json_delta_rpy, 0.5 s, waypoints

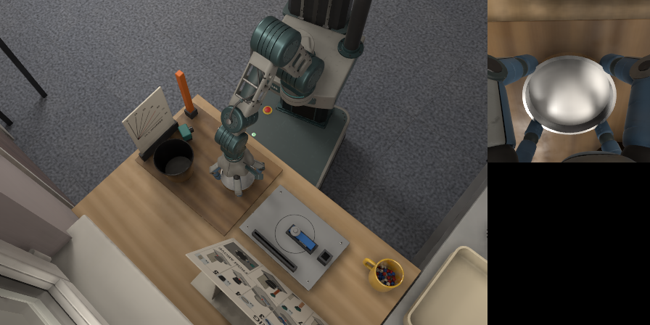R 506 12 57, -1 1 -100, 51 -86 -1, 107, tips 0 -62 157, 63 0 158, 0 64 158, -63 0 158. Base. Camera 967 345 1405, -34 -23 -91, -46 89 -5

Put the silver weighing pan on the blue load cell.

{"arm": {"position": {"x": 16.8, "y": 59.0, "z": 28.0}, "rotation": {"roll": 2.3, "pitch": -10.8, "yaw": -2.1}, "grip": 0.57, "thumb": {"thumb_x": 0.0, "thumb_y": 16.1, "thumb_z": -1.8}, "index": {"index_x": -24.8, "index_y": 0.0, "index_z": -2.9}, "middle": {"middle_x": 0.0, "middle_y": -25.3, "middle_z": -3.0}, "ring": {"ring_x": 26.3, "ring_y": 0.0, "ring_z": -3.1}}, "base": {"forward": 0.2, "left": 0.0, "turn_left": 0.0}}
